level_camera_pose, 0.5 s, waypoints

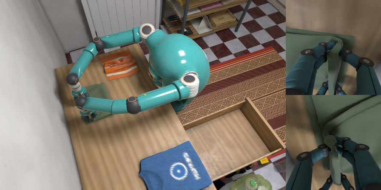R -434 1257 695, 3 100 -8, 90 0 43, 0, tips 0 -7 143, 12 7 145, -12 7 145. L -370 1261 578, -3 100 9, -90 1 -44, 2, tips 0 16 145, 12 -3 146, -12 -4 147. Base. Camera 2103, -2 86 50, 100 2 0
R392814424503600492590500543000t500500500i500500500m500500500 L408815394497600509410501456002t500500500i500500500m500500500 B500500500

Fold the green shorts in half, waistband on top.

R391815423503600491590501543000t500519490i500484492m500484492 L407816394496600507411500455001t500474487i500519489m500521488 B499500500
